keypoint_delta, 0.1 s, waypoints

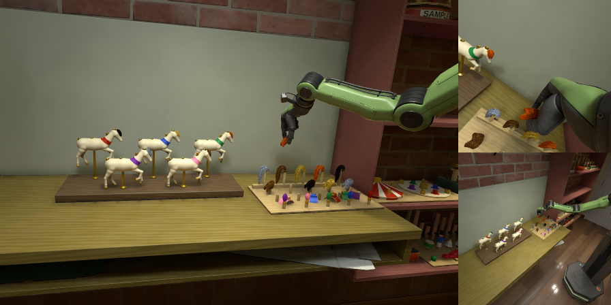R 217 218 1107, 3 100 8, -20 -7 98, 11, tips 16 28 124, 15 65 125, 6 44 66, -10 41 57. Base. Camera 412, 2 25 97, 100 -7 0

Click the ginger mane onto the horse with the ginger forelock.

R490461522495499507500501486t500510498i501490497m500500499r500500500 B500500500
